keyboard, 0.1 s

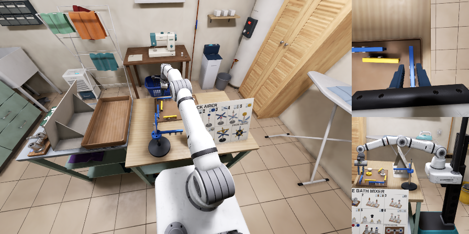R -119 664 798, -21 98 -5, -18 1 98, 26. Base. Head -9 51. Camera 756, 0 78 63, 100 0 0

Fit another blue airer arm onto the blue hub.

> a1 f1 w1
